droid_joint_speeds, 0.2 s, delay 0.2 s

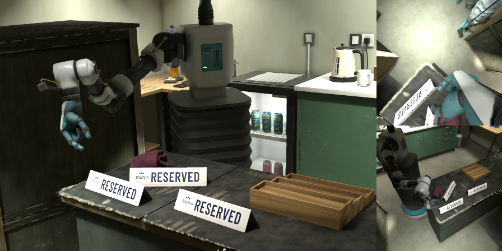R joints 44 47 75 48 -111 127, 522 -532 142, 60 50 -63, -41 -48 -77, 22, tips 15 21 124, 15 72 126, 6 43 74, -10 40 66, -22 39 59. Torso joints 441. Base. Camera 2125 -508 600, -95 18 -26, 20 98 -5

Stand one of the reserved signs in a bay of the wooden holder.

[-0.24, -0.06, -0.10, 0.02, 0.32, 0.02, 0.77, 0.000, 0.000, 0.000, 0.000, 0.000, 0.000, 0.000, 0.000, 0.000, 0.000, 0.000, 0.000, 0.000, 0.000, 0.000, 0.000, 0.000, 0.000, 0.00]
